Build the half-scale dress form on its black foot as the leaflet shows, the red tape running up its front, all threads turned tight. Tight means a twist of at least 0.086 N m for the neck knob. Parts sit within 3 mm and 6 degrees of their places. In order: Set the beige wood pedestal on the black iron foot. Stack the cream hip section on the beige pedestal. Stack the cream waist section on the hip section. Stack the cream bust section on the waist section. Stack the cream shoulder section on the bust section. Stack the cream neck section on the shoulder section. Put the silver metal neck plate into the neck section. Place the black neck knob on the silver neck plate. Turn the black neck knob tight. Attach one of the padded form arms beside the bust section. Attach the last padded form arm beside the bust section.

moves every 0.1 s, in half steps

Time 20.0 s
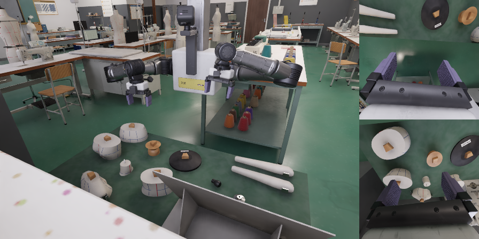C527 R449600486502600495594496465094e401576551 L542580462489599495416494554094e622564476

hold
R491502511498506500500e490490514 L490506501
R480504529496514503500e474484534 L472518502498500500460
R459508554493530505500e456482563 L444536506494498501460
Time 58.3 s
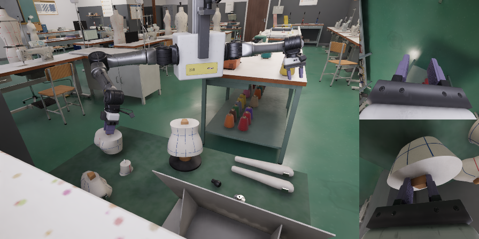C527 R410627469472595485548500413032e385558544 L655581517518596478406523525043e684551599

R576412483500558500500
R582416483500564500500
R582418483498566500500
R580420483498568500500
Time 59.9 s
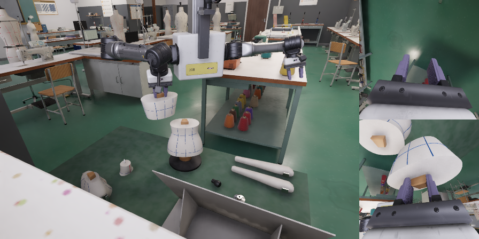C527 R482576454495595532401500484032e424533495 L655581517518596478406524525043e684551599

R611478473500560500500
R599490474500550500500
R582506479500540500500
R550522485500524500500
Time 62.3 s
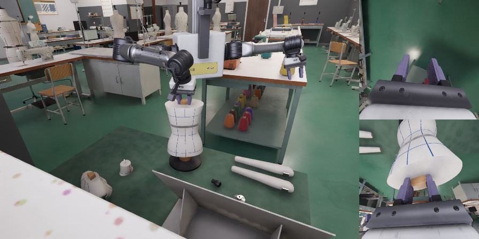C527 R505582448508595532403500526032e439534486 L655581517518596478406523525043e684551599

R500512500
R500510500
R500506500
hold
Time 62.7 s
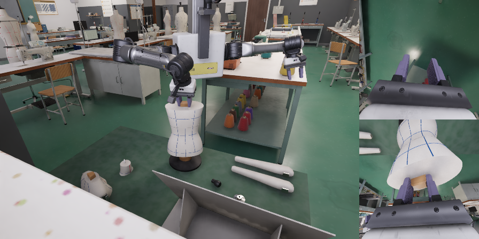C527 R505585448508594532403500526032e439535486 L655581517518596478406523525043e684551599

R500500500
hold
hold
R500500500500500500520
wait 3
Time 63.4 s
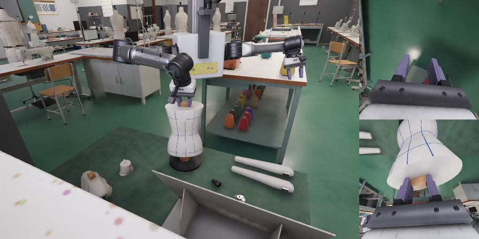C527 R505585448509594532403500526037e439535486 L655581517518596478406523525043e684551599

hold
hold
hold
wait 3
R500480500
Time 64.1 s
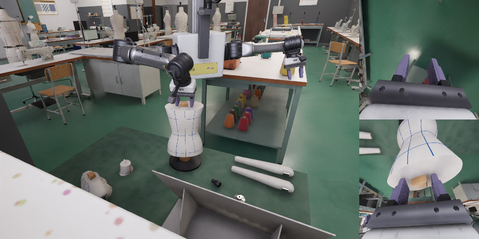C527 R505585448508594532403500526052e439535486 L655581517518596478406523525043e684551599

R498462498
R485454492498500500500
R466464485494502501500
R435480470486504504500
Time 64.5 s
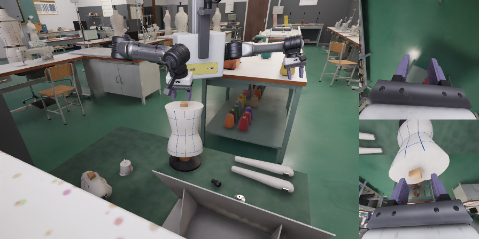C527 R501577446508595529404500527052e438532488 L656581517518596478406523525043e684551599

R407496458477506507503e449492527
R392510448463506509500e434496537
R389516444451508511500e426498547
R389518444445508512500
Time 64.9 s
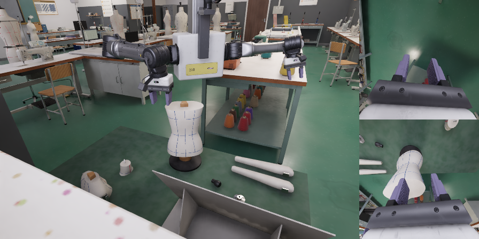C527 R479579435503600501405502531055e425532495 L655581517518596478406523525043e684551599

R391518444443508510503
R391524444448508507500
R390534446456510506500
R392550450471510506500e458530532
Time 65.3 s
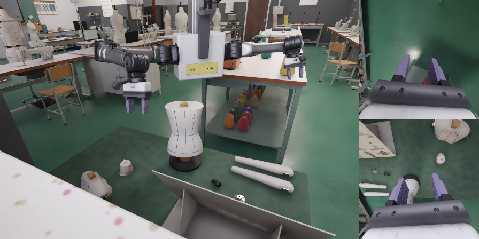C527 R457584424496595468407508535055e412537504 L655581517518596478406523525043e684551599

R397562456485510506500
R402572459499512506500
R404580461507512505500
R406582462509512505500
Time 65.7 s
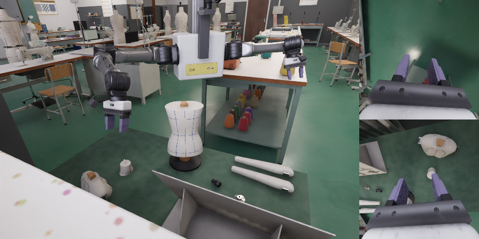C527 R437599416490594468410505542055e409543505 L655581517518596478406523525043e684551599

R406584462507512507500e519530477
R408584462503510510500e524530472
R410582460495510509500
R416586461491508507500
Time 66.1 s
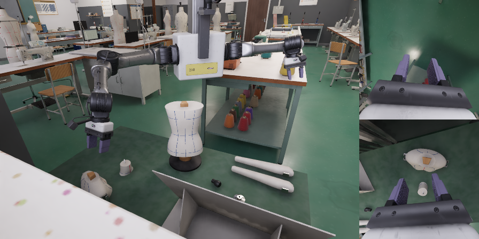C527 R418616408483594470413500549055e413550501 L655581517518596478406524525043e684551599

R427586466487506508500
R452574474489504506500
R475556481
R490532489
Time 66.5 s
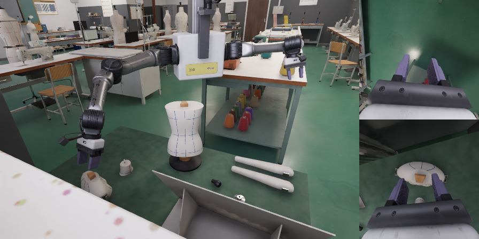C527 R409630404479591465414500551055e417560497 L655581517518596478406523525043e684551599

hold
hold
hold
R500512498498502500500
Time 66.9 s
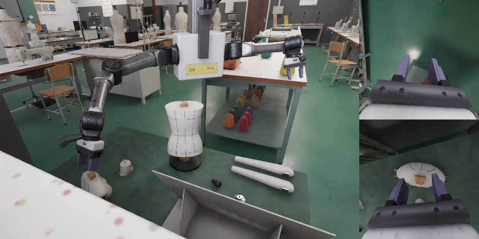C527 R408630403479591465414500551055e418561497 L655581517518596478406523525043e684551599

R497524496
R495538495500502500500
R495544493
R495542491
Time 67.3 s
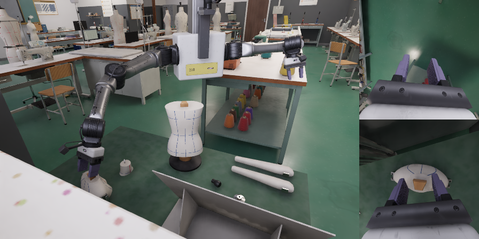C527 R407638402479591465415500552055e421565495 L655581517518596478406523525043e684551599

R497532494
R497518496
hold
hold
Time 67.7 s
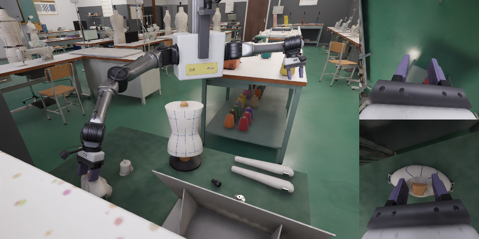C527 R407641401479591465415500552055e424569493 L655581517518596478406523525043e684551599

R500498500500500500460
R500500500500500500460
R500500500500500500460
hold
R500500500500500500460
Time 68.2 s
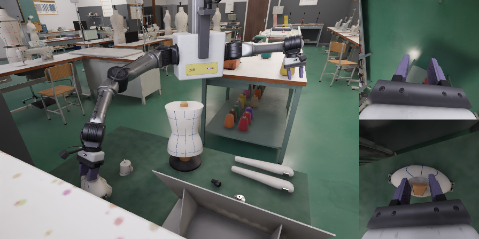C527 R407641401479591465415500552038e424569493 L655581517518596478406523525043e684551599

R500500500500500500460
R500500500500500500466
hold
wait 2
R503482504e490476503
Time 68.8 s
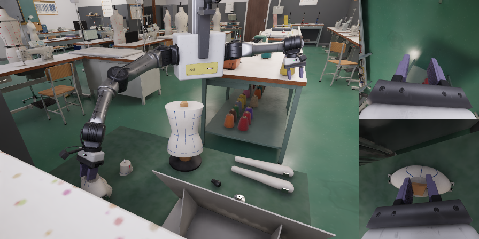C527 R407641401479591465415500552032e424569493 L655581517518596478406523525043e684551599

R507460509
R520428513500496500500
R535408519500490500500
R554392525500484500500
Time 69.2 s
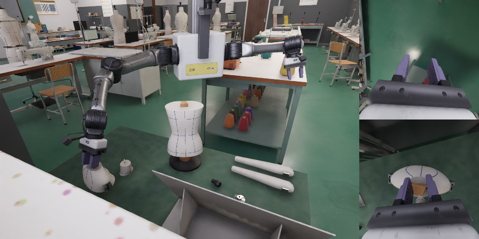C527 R412626405480591464412500548032e417559497 L655581517518596478406523525043e684551599

R564388528500480500500
R571386529500478498500e464444535
R571388529500476498500e472448532
R571388529500476500500e481452525
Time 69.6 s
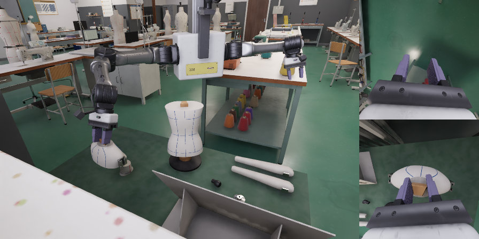C527 R427603411486591461406501534032e409547505 L655581517518596478406523525043e684551599

R571388529502476500500
R571386529502474500500
R573386528500474500500
R573386528500474500500
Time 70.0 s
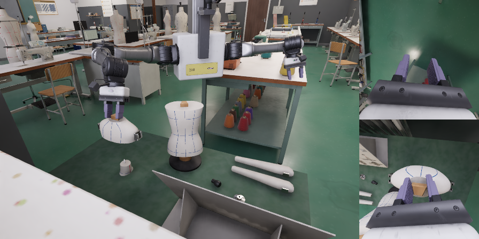C527 R441581417493591459401500517032e407539508 L655581517518596478406523525043e684551599

R573390530500474500500e508458503
R575400530500474500500e512456500
R579414532500476500500e516458498
R587432534500478500500
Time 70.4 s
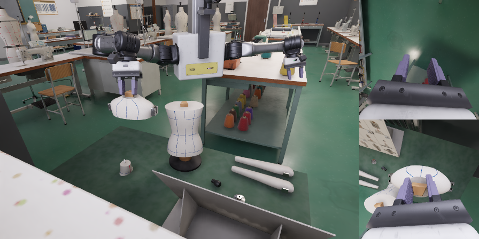C527 R456562423500591459400500500032e409531509 L655581517518596478406523525043e684551599

R596448539500478500500
R607468546500478500500
R618484550500476500500e530476482
R622494552500476500500e537474477
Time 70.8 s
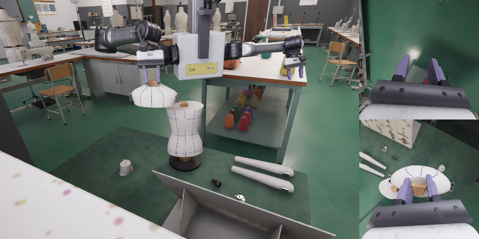C527 R479556433506591459401499484032e414526506 L655581517518596478406523525043e684551599

R622498552502478498500e543474474
R616504551502482498500
R603508546500484500500
R575514532500490500500
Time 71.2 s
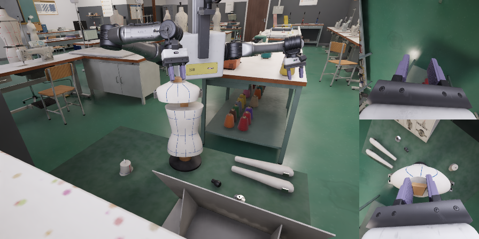C527 R499557442511591460404500473032e423522500 L655581517518596478406523525043e684551599

R545518518
R519512507500498500500
hold
R500500500
hold
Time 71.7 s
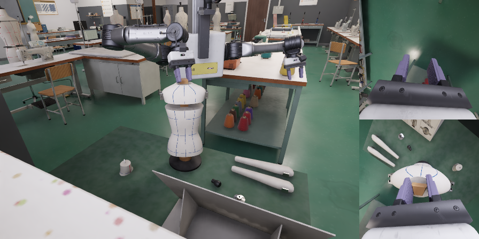C527 R505560445512591460404500470032e426522498 L655581517518596478406523525043e684551599

hold
R498504498
R498508498
R500512498
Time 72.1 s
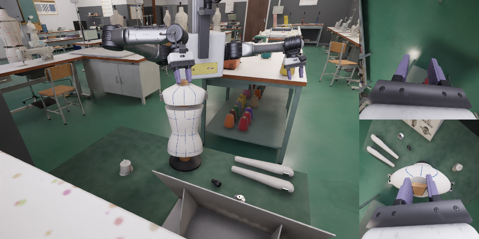C527 R505561444512591460404500470032e426522498 L655581517518596478406523525043e684551599

R500510500
R500510500
R500510500
R500512500e500500500
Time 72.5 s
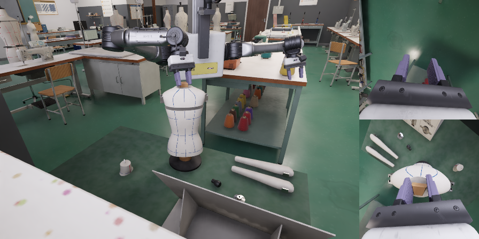C527 R505563444512591460404500470032e425523498 L655581517518596478406523525043e684551599

R500512500e500496502
R500510500
R500510500
R500510500
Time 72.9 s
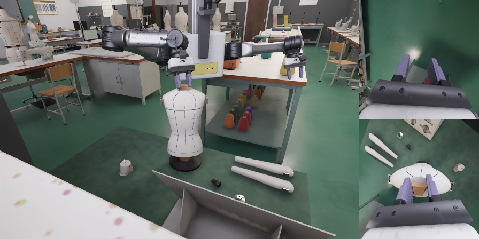C527 R505566444512591460404500470032e426523498 L655581517518596478406523525043e684551599

R500508500
hold
hold
R500502500500500500520
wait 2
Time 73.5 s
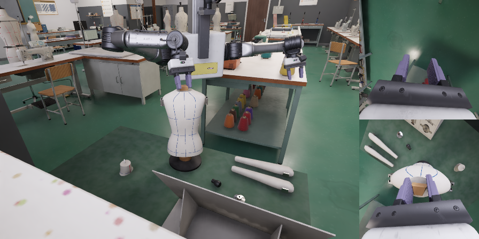C527 R505566444512591461404500470032e425524497 L655581517518596478406523525043e684551599

R500502500
hold
hold
hold
hold
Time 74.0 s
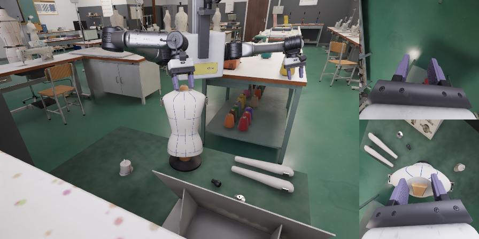C527 R505567444512591461404500470052e425524497 L655581517518596478406523525043e684551599

R500480500
R498460498
R486454490500502500500
R470466476500504500500
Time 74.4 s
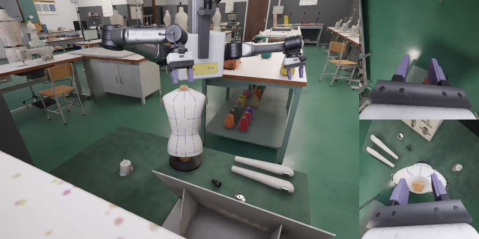C527 R503560443512591461404500471052e425522498 L655581517518596478406523525043e684551599

R445486453502510500500
R420506432504516501526
R404520420506520501500e484516504
R402524419506522503500
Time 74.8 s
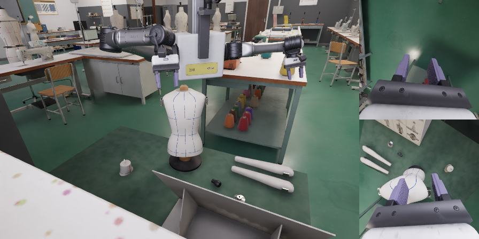C527 R487561429507593463402501482059e422525499 L655581517518596478406523525043e684551599

R404526420503522504500
R409530426501524504500
R417534439500522502500
R425542454498520500500
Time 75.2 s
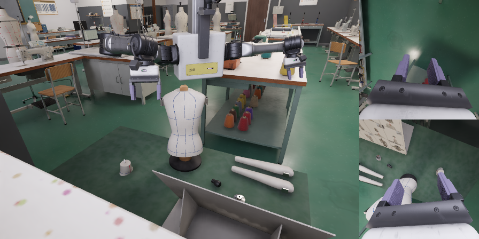C527 R469567415500593464400499498078e421529498 L655581517518596478406523525043e684551599

R434556475498520500500e483522506
R440570492498520500500e475524511
R449582513500520498500e466530519
R453596529499522496500e459538524
